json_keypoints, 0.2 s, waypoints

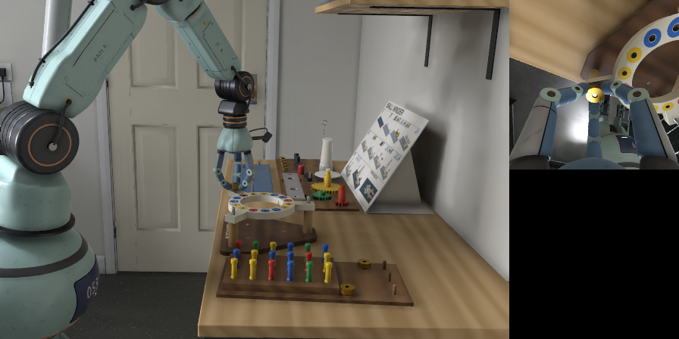R 336 325 105, 2 2 -100, -13 -99 -2, 21, tips 0 -17 146, 16 10 146, -17 9 146. Base. Camera 350 -990 485, 2 97 -25, 100 -2 2
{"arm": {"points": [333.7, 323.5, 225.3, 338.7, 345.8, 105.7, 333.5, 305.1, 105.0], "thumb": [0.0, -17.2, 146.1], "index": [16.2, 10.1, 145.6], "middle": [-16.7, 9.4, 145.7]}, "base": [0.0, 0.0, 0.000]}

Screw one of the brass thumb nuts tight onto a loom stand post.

{"arm": {"points": [333.6, 324.8, 225.4, 342.1, 337.7, 105.7, 330.7, 314.1, 105.2], "thumb": [1.0, -5.0, 140.3], "index": [-1.0, 1.0, 136.0], "middle": [-1.7, 2.4, 138.7]}, "base": [0.1, 0.0, 0.000]}
